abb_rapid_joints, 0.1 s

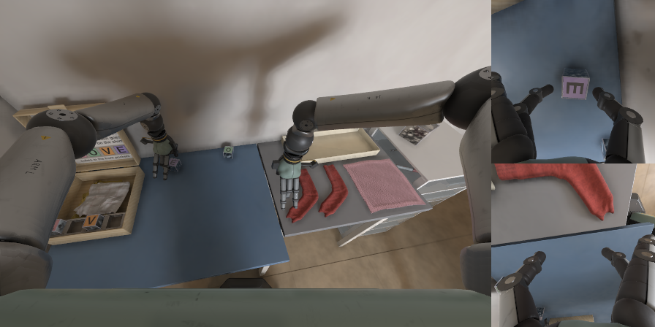R joints 100 30 -119 103 -62 5 -24, 499 -137 948, -3 6 -100, -99 -11 3, 90, tips 0 -54 145, 23 99 132, 0 53 146, -23 103 129. L joints 84 25 -118 43 -65 17 -80, 664 344 878, 0 0 -100, 98 -22 0, 62, tips 0 41 145, 23 -103 129, 0 -39 146, -23 -101 130. Torso joints 828. Base. Head 0 52. Camera 132 1 1547, 61 0 -79, 0 -100 0
T_ROB_R: MoveAbsJ [99.5,29.6,-119.1,103.1,-61.7,5.4,-24.1], vmax, fine, tool0;
T_ROB_R: g_MoveTo 89.6;
T_ROB_R: Set_thumb [0.0,-54.1,145.1];
T_ROB_R: Set_index [23.0,99.4,132.0];
T_ROB_R: Set_middle [0.0,53.2,146.1];
T_ROB_R: Set_ring [-23.0,102.7,128.7];
T_ROB_L: MoveAbsJ [84.0,25.3,-117.6,43.0,-64.6,17.3,-79.7], vmax, fine, tool0;
T_ROB_L: g_MoveTo 62.3;
T_ROB_L: Set_thumb [0.0,41.0,145.4];
T_ROB_L: Set_index [23.0,-102.7,129.0];
T_ROB_L: Set_middle [0.0,-39.1,146.3];
T_ROB_L: Set_ring [-23.0,-101.3,130.5];
Set_torso [827.7];
Set_base [0.0,0.0,0.0];
Set_head [0.0,52.1];

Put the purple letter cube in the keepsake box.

T_ROB_R: g_MoveTo 90.1;
T_ROB_R: Set_thumb [0.0,-53.8,145.0];
T_ROB_R: Set_index [23.0,103.3,128.2];
T_ROB_R: Set_middle [0.0,53.3,146.2];
T_ROB_R: Set_ring [-23.0,102.8,128.6];
T_ROB_L: MoveAbsJ [82.2,23.8,-118.2,40.0,-63.2,18.1,-80.2], vmax, fine, tool0;
T_ROB_L: g_MoveTo 61.3;
T_ROB_L: Set_thumb [0.0,40.9,145.6];
T_ROB_L: Set_index [23.0,-102.6,129.1];
T_ROB_L: Set_middle [0.0,-39.5,146.3];
T_ROB_L: Set_ring [-23.0,-103.4,129.1];
Set_base [0.0,0.1,0.0];
Set_head [0.0,52.2];
